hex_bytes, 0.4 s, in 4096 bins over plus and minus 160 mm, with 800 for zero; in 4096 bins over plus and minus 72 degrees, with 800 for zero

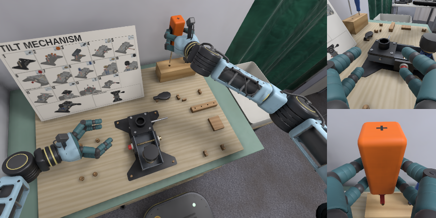R 91 439 556, -31 34 89, 94 -1 33, 35, tips 19 -25 129, 19 26 131, -19 26 131, -19 -25 130. L -142 567 203, 81 22 55, 56 1 -83, 59, tips 19 38 131, 19 -38 131, -19 -37 132, -19 38 131. Base. Camera 692, 9 87 48, 99 -11 0

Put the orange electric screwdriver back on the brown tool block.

7E1802814800800800D1C800800800800800800800800800800800800800800800800800800778800800800800800800800800800800800800800800800
